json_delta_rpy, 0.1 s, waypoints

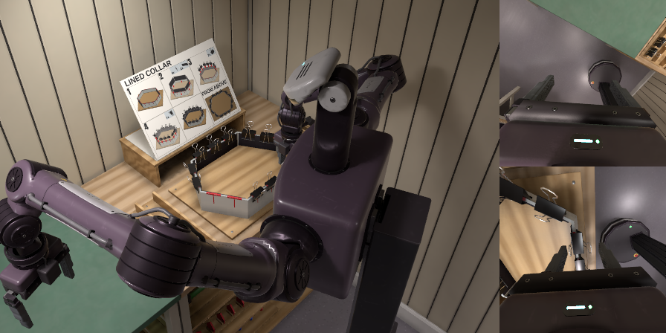R 299 -501 137, 0 0 -100, -94 34 0, 61. L 471 393 467, 0 0 -100, 0 -100 0, 110. Base. Camera -115 766 1313, 30 -68 -67, -91 -41 0

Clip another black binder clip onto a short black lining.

{"right": {"position": {"x": 3.9, "y": 4.9, "z": 34.4}, "rotation": {"roll": 0.0, "pitch": -0.2, "yaw": 0.0}}, "left": {"position": {"x": -0.3, "y": 0.1, "z": 0.2}, "rotation": {"roll": 0.0, "pitch": -0.1, "yaw": 0.0}}, "base": {"forward": -0.1, "left": 0.0, "turn_left": 0.0}}
